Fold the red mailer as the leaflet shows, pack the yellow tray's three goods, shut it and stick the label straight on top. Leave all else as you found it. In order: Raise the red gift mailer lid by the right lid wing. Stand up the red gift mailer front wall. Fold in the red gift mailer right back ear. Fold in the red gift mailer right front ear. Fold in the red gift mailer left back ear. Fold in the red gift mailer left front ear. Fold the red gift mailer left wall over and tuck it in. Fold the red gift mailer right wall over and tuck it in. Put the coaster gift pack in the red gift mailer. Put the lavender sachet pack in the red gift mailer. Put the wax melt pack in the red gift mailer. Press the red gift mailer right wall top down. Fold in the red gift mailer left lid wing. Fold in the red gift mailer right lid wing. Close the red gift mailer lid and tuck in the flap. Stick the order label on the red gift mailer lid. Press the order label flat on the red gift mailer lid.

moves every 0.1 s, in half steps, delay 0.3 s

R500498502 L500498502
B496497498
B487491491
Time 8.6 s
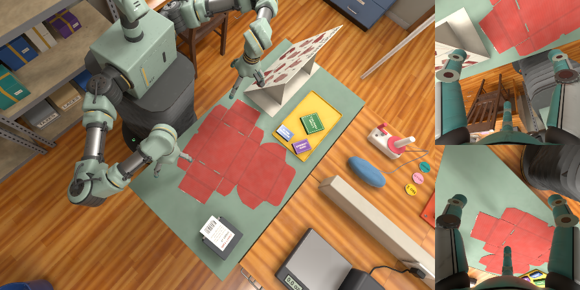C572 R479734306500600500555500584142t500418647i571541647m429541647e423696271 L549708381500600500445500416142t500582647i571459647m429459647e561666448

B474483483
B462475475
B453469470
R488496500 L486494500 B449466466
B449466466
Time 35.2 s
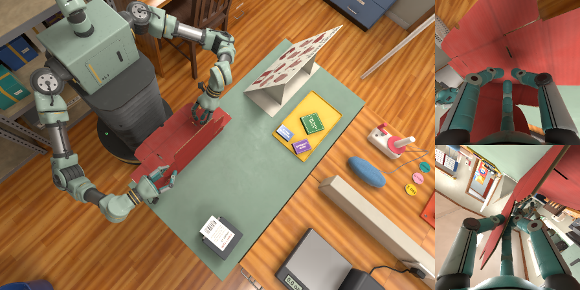C572 R482736295576511564436500576000t500487644i504501643m493501644e379752290 L506747350472589463553547571016t500516647i514492647m486492647e529726432

Rt500509496i488494493m513494493 L488540430
Rt500503499i496498498m504498498 L500544460
R497498504t500499500i501500500m499500500 L503542482
R497498506t500498500i502501500m498501500 L503538496
R497496506502500502500t500498499i502501499m498501499 L500534502
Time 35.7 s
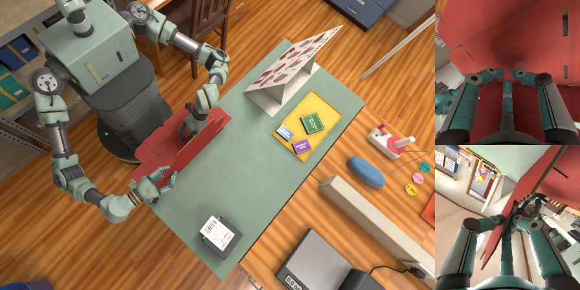C572 R482736295576510564436499577000t500486645i504501644m493502644e379752290 L497753330472589463553546571016t500516647i514492647m486492647e524729415

R497496506 L500522502
R497496506i501501500
R497498506502500500500 L498510502t500506503
R497498506504500501500t500496500i506504501m495504501 Lt500507504
R497496508509502507500t500483501i517511502m485510502 Lt500509504
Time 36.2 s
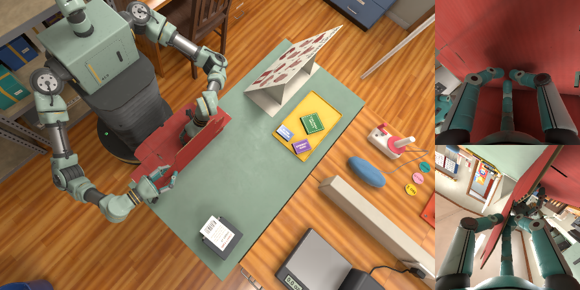C572 R482736295576511564436498577007t500483645i507502643m491503644e378752290 L497759329472588462553547571012t500511644i514492647m486492647e523732416

R499494508516502514500t500481501i518511502m485511502 Lt500510505
R502492502519502519500t500488501i514509502m488508501 Lt500511505
R507494497519500519500t500497501m494505501 Lt500513506
R511494492518500517500 Lt500514506
R514492490516500514500 Lt500515506
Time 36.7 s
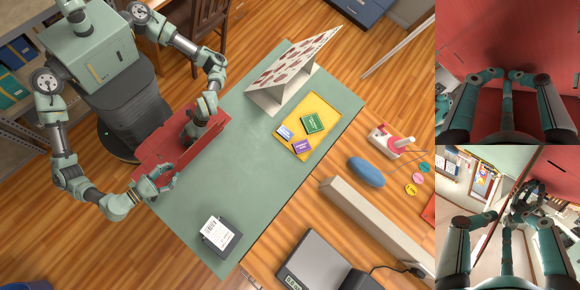C572 R482736296576511564437490577040t500466646i522512645m478512646e378752290 L497759329472588462553547571012t500510644i514492647m486492647e523732416

R514492488514502514500t500501500 Lt500516506
R514492488514502514500t500503500 Lt500516506
R514492488514502514500t500503500 Lt500517507
R514494490514502512500 Lt500518507
R511494494509502509500 Lt500518507
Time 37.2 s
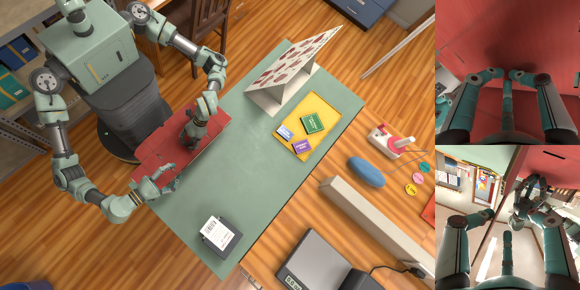C572 R484735295575511565439475575047t500466646i526515646m474515646e381750289 L497759329472588462553547571013t500512644i514492647m486492647e523732416

R507496497 L498512502t500519507
R502496500502500502500
Lt500520507
R500498502
Lt500521506
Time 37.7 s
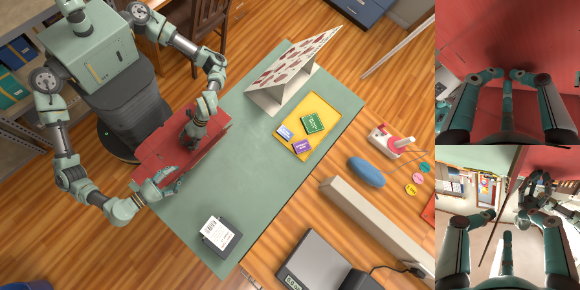C572 R486734292575512565442464573045t500469646i526515646m474515646e384747288 L497758328472588462553547571014t500513645i514492647m486492647e523732416

R482498481t500493500i507504500m493504500
R452498443e482482487 Lt500521506
R414492435507500509500t500495500
R387484470521502523500m498501500
R377476527535502537500
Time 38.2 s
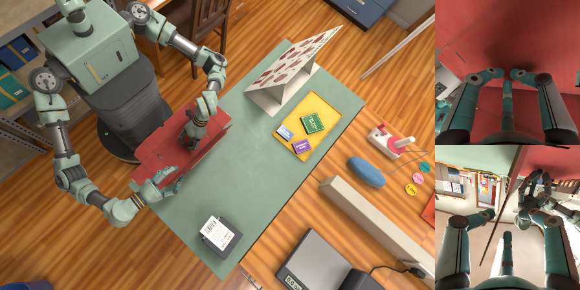C572 R485734291575512565442464573053t500465647i529517646m471517647e384747288 L497758328472588462553547570014t500514645i514492647m486492647e523732415

R376472573543502549500
R387476595549502554500
R404486607553502556500
R423498610555504556500e410512521
R444508611555506556500
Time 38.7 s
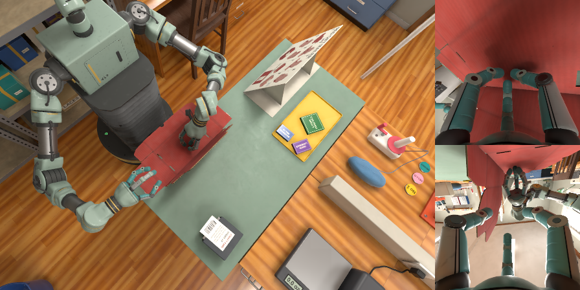C572 R460731292573516567456436563060t500462646i533519646m467519647e360746286 L497758328472588462553547570015t500515645i514492647m486492647e523732415

R460518611555508554500
R474528611555510554500
R486534613557512555500
R492538612557512555500 Lt500520507
R502552611555516552500
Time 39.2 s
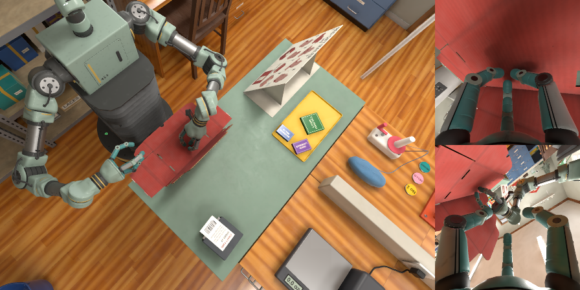C572 R448733315570518569490406533060t500462646i533519646m467519647e343748290 L497758328472588462553547570015t500514645i514492647m486492647e523732415

R512570611551522550500
R528594603545530541500e491550537
R540612589534536529500e499566546
R548600561522536517500
R548562531511532508500
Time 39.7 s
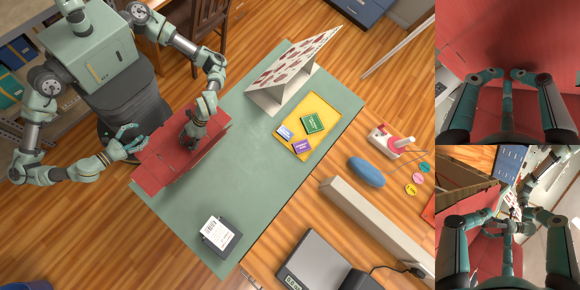C572 R448745337573518566528404496060t500462646i533519646m467519647e338753295 L497758328472588462553547570015t500514646i514492647m486492647e523732415

R548522505504528503500
R546498490502524500500
R538486487500520500500e533536521 Lt500520506
R527474492500514500500e533538523
R515462496e531536523
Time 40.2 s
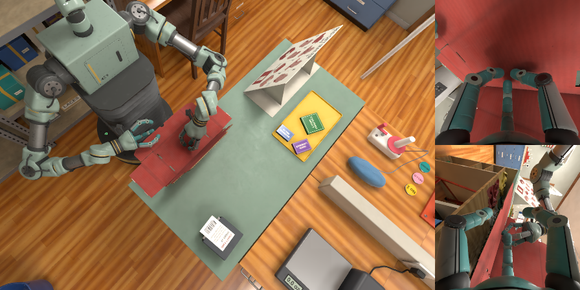C572 R458758343585517551531407479060t500462646i533519646m467519647e341763302 L497758328472588462553547570014t500514646i514492647m486492647e523732415

R508454497500504502500e532526515
R507450497e537522511
R511448494e542518506
R516450490t500506499e548518505
R520454485t500508499e552516503 Lt500520507
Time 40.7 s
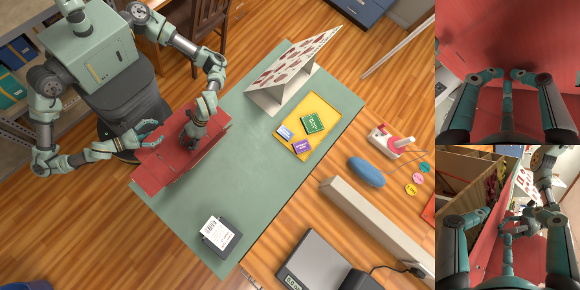C572 R462751341587518545530408477063t500457647i533519646m467519647e347770306 L497758328472588462553547570015t500514645i514492647m486492647e523732415

R525458479t500510499e556516504
R530462476t500511498e558514504
R532468472t500511498e560514505
R535474471t500511498e557508500
R537480469498500502500t500511498e552496489
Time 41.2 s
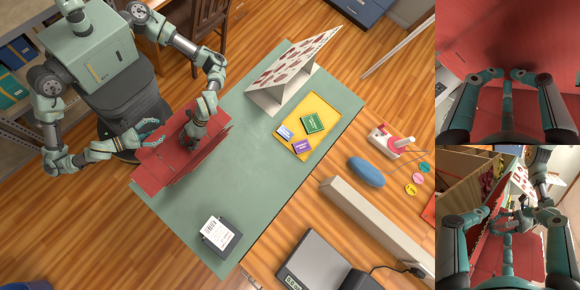C572 R465744339587518545531408477063t500457647i533519646m467519647e355772307 L497758328472588462553547570014t500514645i514492647m486492647e523732415

R539488469495500507500
R541494470492502511500
R541502470492502513500
R540510471490502515500t500505499
R539516471490500515500t500503499
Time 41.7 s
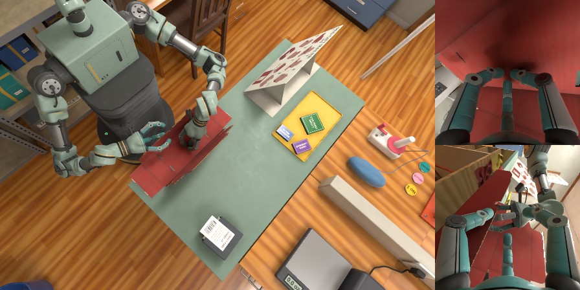C572 R473740332587521545534408478058t500465646i533519646m467519647e368772304 L497758328472588462553547570014t500514645i514492647m486492647e523732415

R532516476492500513500t500502500
R520512485
Rt500500501
R505502497t500499500
Rt500498500
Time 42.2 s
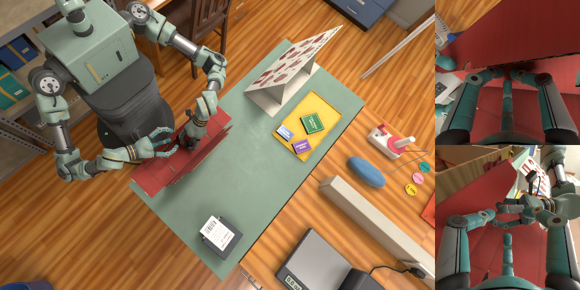C572 R479743327584531544542411483057t500466646i533519646m467519647e374766300 L497758328472588462553547570014t500514645i514492647m486492647e523732415

Rt500497500
hold
Rt500497501
Rt500496501
hold
Rt500496501
Rt500495501
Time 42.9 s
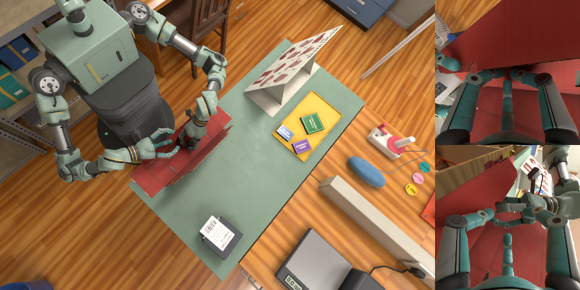C572 R480743327584532544542411483058t500465646i533519646m467519647e375766299 L497758328472588462553547570014t500514645i514492647m486492647e523732415

hold
Rt500495501
Rt500494501
hold
hold
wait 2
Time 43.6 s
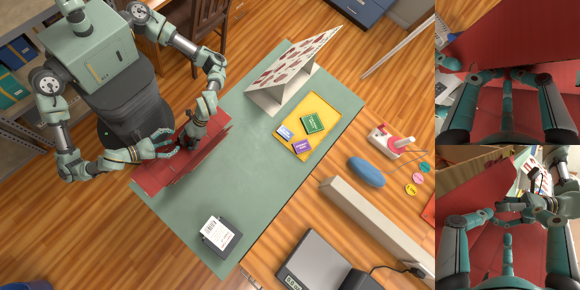C572 R480742327584531543542411483059t500463647i533519646m467519647e375766299 L497758328472588462553547570014t500514645i514492647m486492647e523732415

hold
hold
hold
Rt500495500
hold
hold
Rt500496501
hold
hold
Rt500497501
hold
Lt500519506
Rt500497501
hold
Rt500498501
hold
Rt500498500
Lt500519507
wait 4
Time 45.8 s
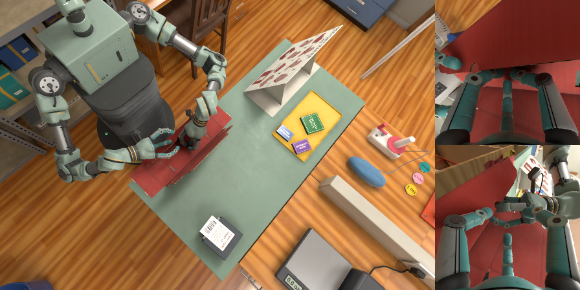C572 R480743327584532543542411483060t500462647i533519646m467519647e374766299 L497758328472588462553547570014t500514645i514492647m486492647e523732415

hold
Lt500520506
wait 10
R499500504
R488494510501500494500
R477486521504500488500
R464482527506500485500
R459484532509500483500
R457492534508500485500
R456500536508500487500
R458508536505500491500t500501500
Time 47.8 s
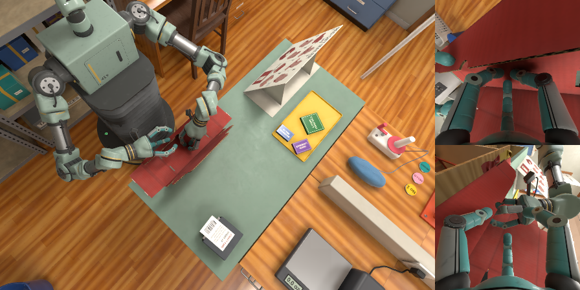C572 R476741330586526544537409481061t500461647i533519646m467519647e370770302 L497758328472588462553547570014t500514645i514492647m486492647e523732415

R463514535
R474512527t500502500e478522527
hold
hold
hold
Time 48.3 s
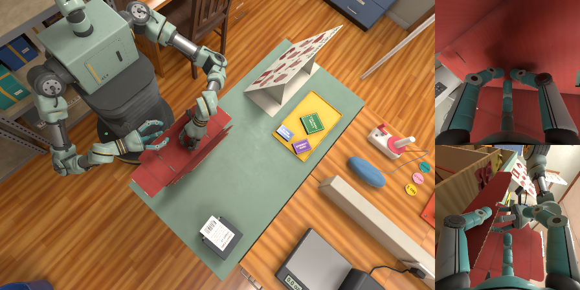C572 R467741336588518545530408477061t500461647i533519646m467519647e362776309 L497758328472588462553547570014t500514645i514492647m486492647e523732415

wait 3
R502500500
hold
hold
R502498502
hold
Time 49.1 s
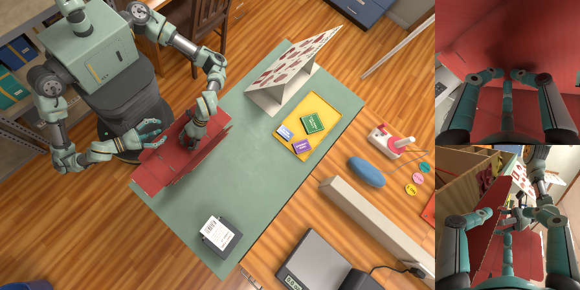C572 R466742337588518545530408477060t500462647i533519646m467519647e362777311 L497758328472588462553547570014t500514645i514492647m486492647e523732415

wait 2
R460496472486492498500
R417492442474482496500
R383490414464476497500
R372488409462472497500 Lt500521507
R372486409460472496500
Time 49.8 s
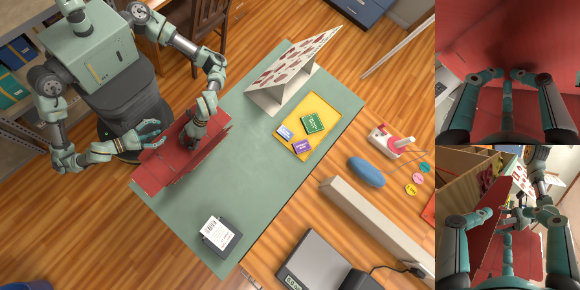C572 R464742336587519546530407480060t500462647i533519646m467519647e361776310 L497758328472588462553547570014t500514645i514492647m486492647e523732415

R380488410458470494500e399410471
R414492413453466487500e442424469
R455498421446462480500e489442464 Lt500520506
R500506429443460474500e535460456
R531510438442460469500
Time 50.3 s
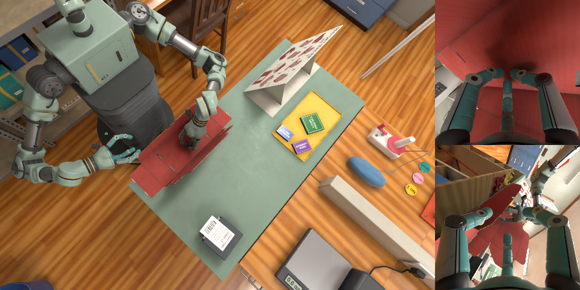C572 R437741315577532556527405516060t500462647i533519646m467519647e332755299 L497758328472588462553547570015t500515646i514492647m486492647e523732415

R546512444442460467500
R554514447442460467500
R554514447442460467500
R556514447442460467500
R556512447442460465500
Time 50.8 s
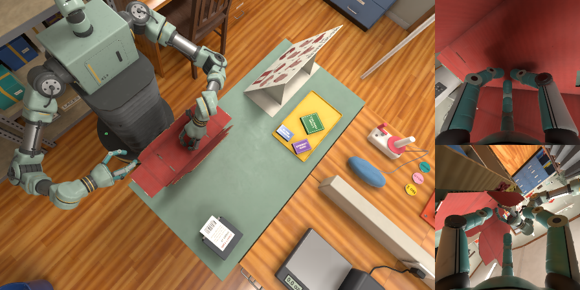C572 R441743302567540562497417556060t500462647i533519646m467519647e343749291 L497758328472588462553547570014t500514645i514492647m486492647e523732415

R558512448444460466500
R567514443444460468500
R582518437448464470500
R605520432461474478500
R618524438476486486500
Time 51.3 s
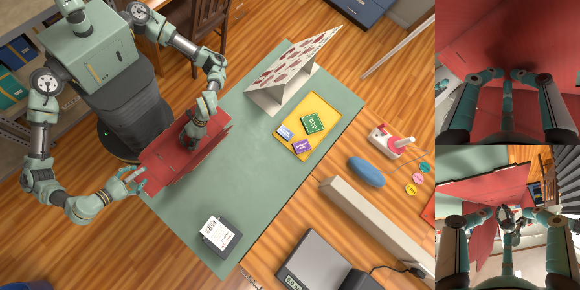C572 R451746292561548563464446576060t500462647i533519646m467519647e355744285 L497758328472588462553547570015t500514645i514492647m486492647e523732415

R608528481489494494500
R581530530
R540524560498502500500
R503514563502506502500e488544516 Lt500520507
R476496555511512510500
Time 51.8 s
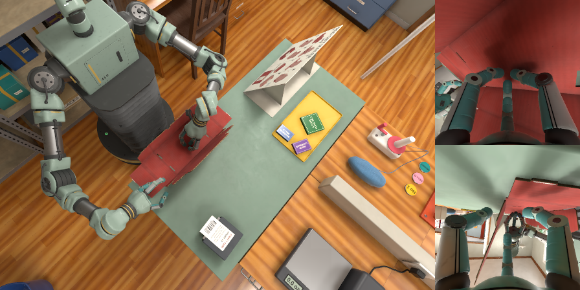C572 R472752281557554561447468578060t500462647i533519646m467519647e379736282 L497758328472588462553547570014t500514645i514492647m486492647e523732415

R462484553519518519500
R463476559528526528500 Lt500519507
R474472567533530535500
R494472572537534538500
R510476572537534538500t500502499
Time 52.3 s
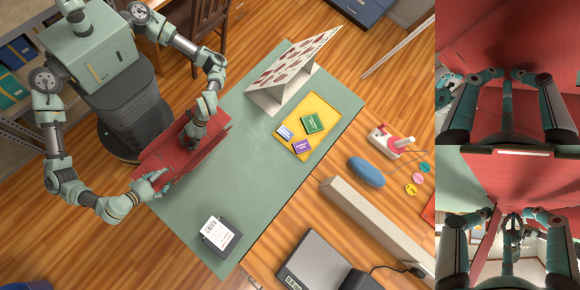C572 R470752294558554560457458580061t500461647i533519646m467519647e375744285 L497758328472588462553547570015t500514645i514492647m486492647e523732415

R526482572530530531500
R537488568521526521500t500502499
R550492562514522512500
R557496551509520507500t500502500 Lt500519506
R567500538505520505500e560522521
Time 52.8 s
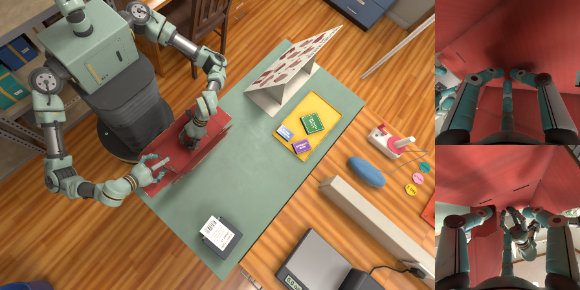C572 R472748308559555559487434574060t500462646i533519646m467519647e376748287 L497758328472588462553547570014t500514646i514492647m486492647e523732415

R571502524504518503500
R576506509504518503500
R571506496504516503500
R551506493t500499500 Lt500520506
R527502496
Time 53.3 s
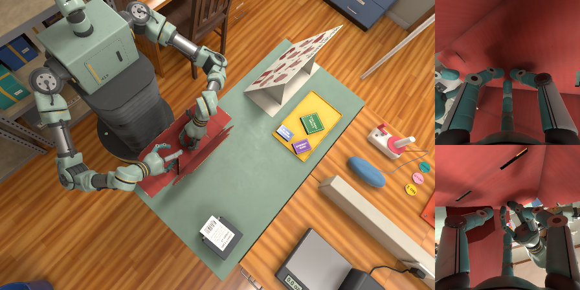C572 R483748315564555554499430571059t500463646i533519646m467519647e385752290 L497758328472588462553547570014t500514645i514492647m486492647e523732415

R508498499500502500500
Rt500499500
hold
hold
hold
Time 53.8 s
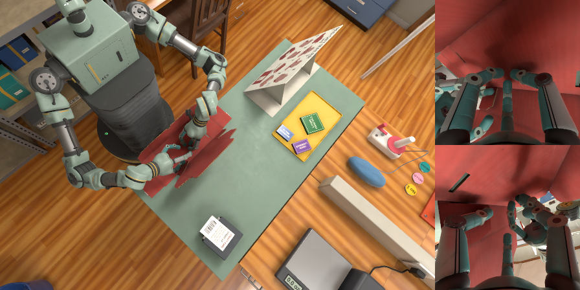C572 R492749314567555551504429570060t500463646i533519646m467519647e392752292 L497758328472588462553547570014t500514645i514492647m486492647e523732415

R496498501
R475496506500496500500
R452492511498490498500
R432490506496484497500
R424490497495482495500t500499501
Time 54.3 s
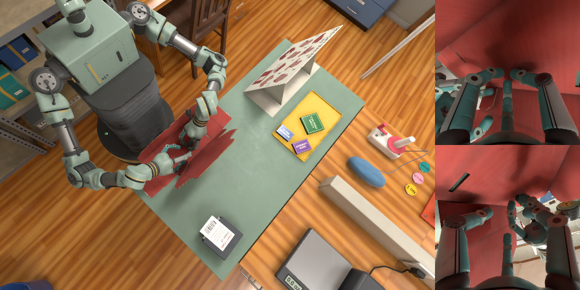C572 R491749314567555551504429570060t500462646i533519646m467519647e392752292 L497758328472588462553547570014t500514645i514492647m486492647e523732415

R426494479496480497500
R432496466495480495500
R440500451493478493500
R449502446490478488500t500501499 Lt500520507
R466502459489482490500
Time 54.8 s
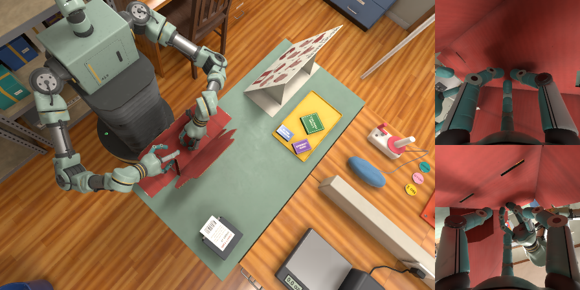C572 R478748313562555556495431572060t500462647i533519646m467519647e382751290 L497758328472588462553547570014t500514645i514492647m486492647e523732415

R483500477
hold
hold
R502498502500500500500
hold
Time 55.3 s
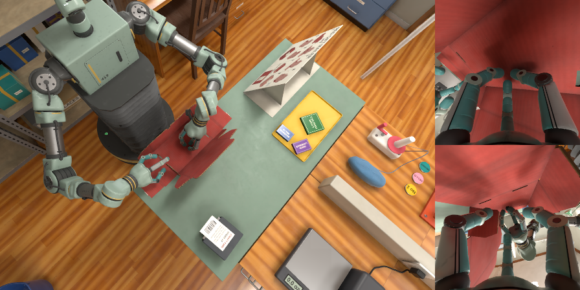C572 R469749305558554561482436575060t500462646i533519646m467519647e374747286 L497758328472588462553547570015t500514645i514492647m486492647e523732415

R479492489504502503500
R438482465509508505500
R412476455523518511500e423498499
R410476467538532518500e416512508
R428482492549540523500e428528520
R444486508555546528500
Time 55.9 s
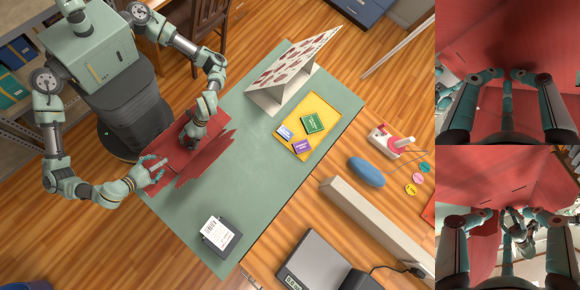C572 R467748303558554561484435574060t500462646i533519646m467519647e372746286 L497758328472588462553547570014t500514645i514492647m486492647e523732415

R449490519557546528500
R443492528559546529500
R428498550551540524500
R414508580536528517500e398544560 Lt500519506
R433518597519516511500
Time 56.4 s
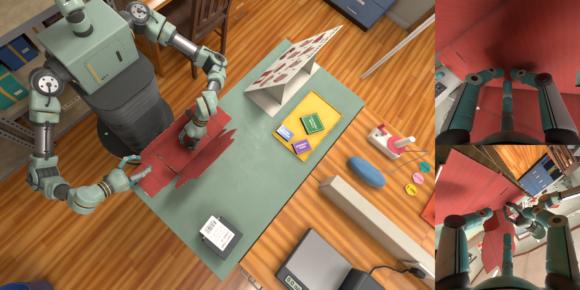C572 R452744300567545559513414550060t500462646i533519646m467519647e355750289 L497758328472588462553547570015t500514646i514492647m486492647e523732415

R489526593
R538526562
R559520527
R558508492
R553498467
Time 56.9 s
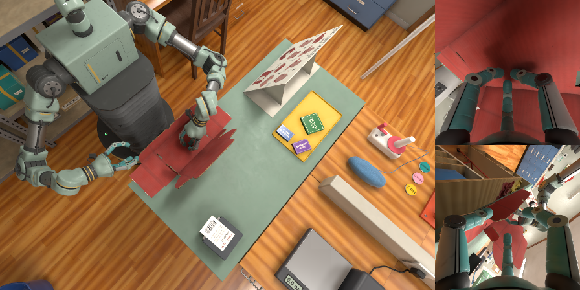C572 R439747315574539555531408524060t500462646i533519646m467519647e340761300 L497758328473588462553547570015t500514646i514492647m486492647e523732415

R555492457
R560488462
R568488475
R574488490
R574492507500498500500
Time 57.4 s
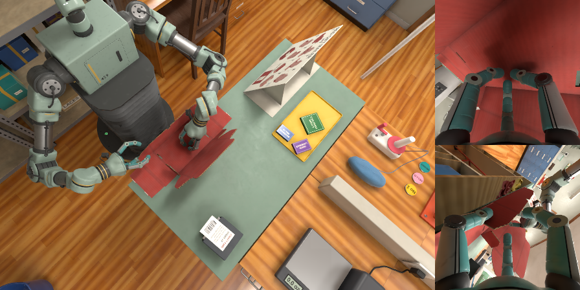C572 R451748312573539556531408524060t500463646i533519646m467519647e352760296 L497758328472588462553547571014t500514645i514492647m486492647e523732415

R572492522500492500500t500499501
R563496539500486500500
R555496552500480500500
R541500563500478500500
R528502571500476498500e555508510
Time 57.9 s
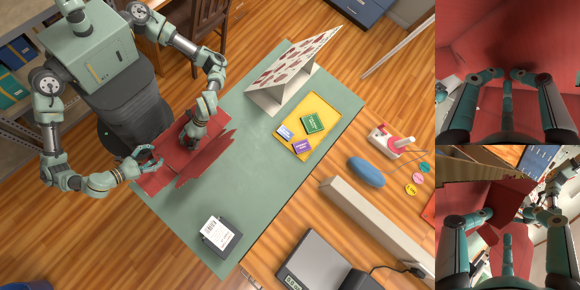C572 R464747311572539557531408524060t500462646i533519646m467519647e364759294 L497758328472588462553547571014t500514645i514492647m486492647e523732415

R512504574500478498500t500501500e540514514
R495506574500478500500
R487504561500482500500
R488502539t500501499
hold
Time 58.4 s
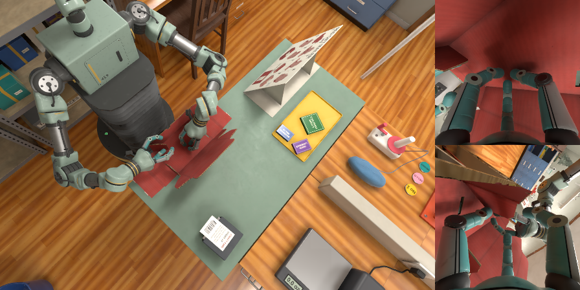C572 R472747323563539567527408528061t500461647i533519646m467519647e376760295 L497758328472588462553547570014t500514645i514492647m486492647e523732415

hold
hold
hold
hold
hold
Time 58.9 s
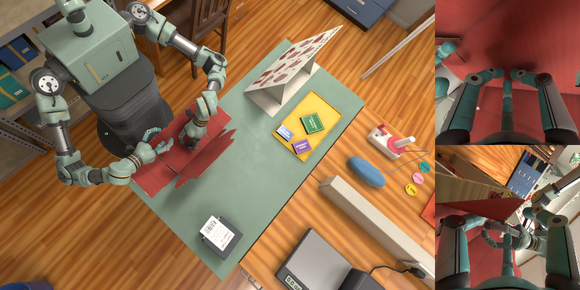C572 R470748331558539572524408531060t500462646i533519646m467519647e377762296 L497758328472588462553547570014t500514645i514492647m486492647e523732415

R503498490500504500500 Lt500520506
R511494469500510500500
R512492445500516500500
R508490430500522500500t500499501
R494492428500524500500
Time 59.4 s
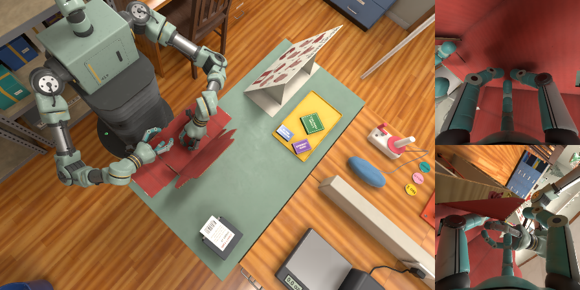C572 R471748331558539572524408530060t500463646i533519646m467519647e377762296 L497758328472588462553547570014t500514645i514492647m486492647e523732415

R477494432500526500500
R460496440500524500500 Lt500520507
R447498448500520500500
R451498463498514500500
R469500479
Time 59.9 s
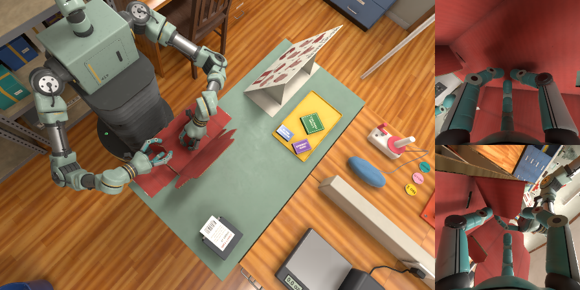C572 R470747317568539562529408526060t500462647i533519646m467519647e373760294 L497758328472588462553547570014t500514645i514492647m486492647e523732415

R487500494500504500500
R498498500
hold
Lt500519507
R502492498498500502500t500505499i497498500m504498500 L497506504t500524506i504498500m496498500
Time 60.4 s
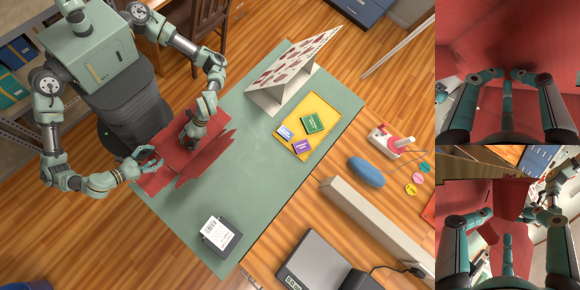C572 R463747310573539556531408524060t500462647i533519646m467519647e362760294 L497758328472588462553547570015t500514645i514492647m486492647e523732415

R512460484495500507500t500513499i490495500m510494500 L489464506t500534504i511493500m489494500
R528428472488498514500t500513500i490495500m510494500 L480414511t500545501i518490500m482490500
R551424493478496529500t500512500i490494500m510494500e595400441 L484374526t500544499i515491500m485491500
R571442528466494542500t500512500i490494500m511494500 L498358540t500516497i510494500
R580466560456494552500t500505500i490494500m506496500 L532384569t500487500
R585480571454494556500t500505500i496498500m505497500 L569420595498502500500t500479501
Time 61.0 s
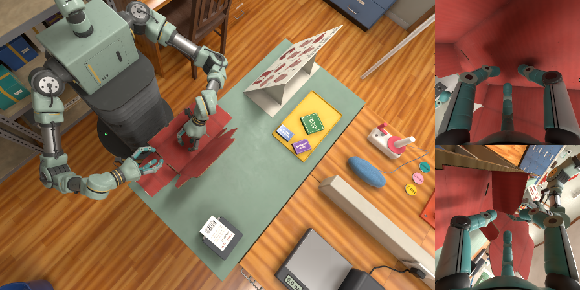C572 R466740307571544555535410527039t500474647i525514646m476514647e369751288 L495751329472589463553547571057t500550648i526485647m474485647e524726414

R584498575454494554500t500501500i498499500m501499500 L595458613496508497500t500484500
R581518572459494549500t500507497i493496496m509495496 L605478616491518495500t500492499
R564546560469496536500t500501500i498499500m502499500 L595500601483536490500
R544568543t500506497i493496496m508496496 L578516578476552484500
R524584528493500509500t500511495i487492493m513492492 L557530555471564480500
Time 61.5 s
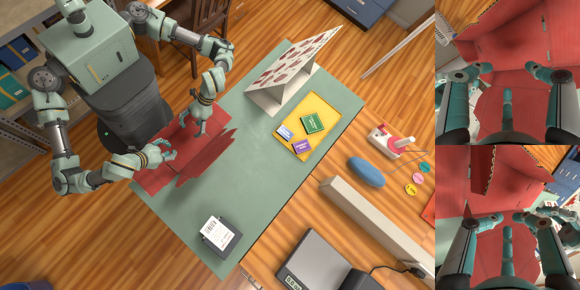C572 R482737318546579540560439552019t500483647i516509646m484509647e399725284 L505733344472588462555547569061t500540647i533481647m468481647e531715430

R516584518t500498501i502501501m498501501 L543534537469568477500e500524555
R508572511i506504504m493504504 L534536527467568477500e498524542
R503556507 L533538525467568479500e497522534
R500544502i503502502 L533538523467568479500e496520526
R498536502 L533538523467568477500
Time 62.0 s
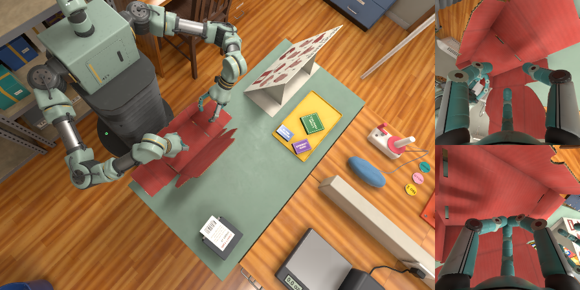C572 R490751325535588531567453558005t500489644i509505644m492505644e408729289 L520737358467585458581548534060t500538646i533481647m468481647e532718447

R496524501 L536540515467568477500
L542540500469566477500
R498508502t500495503 L556540460474552482500
Rt500493504 L565536425484534488500
Rt500492504 L551524427491518493500
